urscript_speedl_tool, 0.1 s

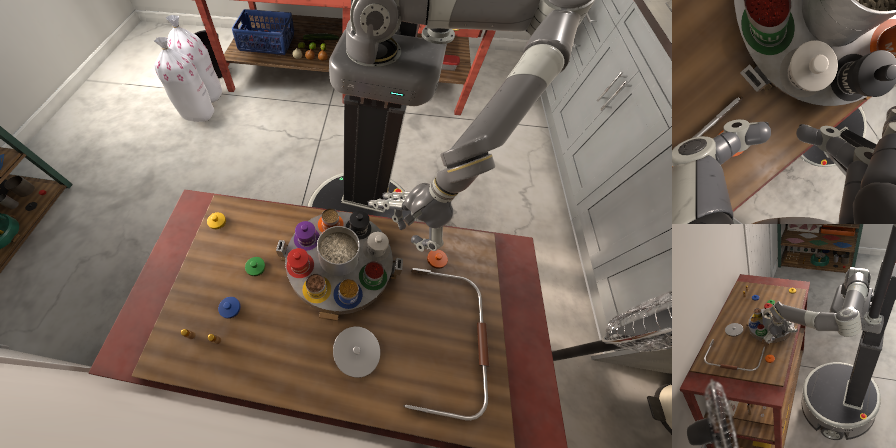R 182 731 389, -26 96 -8, -60 -9 80, 29, tips 0 -28 157, 30 123 158, 0 25 160, -30 123 158. Base. Camera 834, -1 87 50, 100 2 0

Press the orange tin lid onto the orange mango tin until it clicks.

speedl(in_tool([-0.098, -0.187, 0.043, 0.12, 0.03, -0.55]), a=5)
rq_move(206)
set_thumb([0.000, 0.000, 0.000])
set_index([0.000, 0.010, -0.009])
set_middle([0.000, 0.000, 0.000])
set_ring([0.000, 0.012, -0.012])
set_base([0.000, 0.000, 0.00])
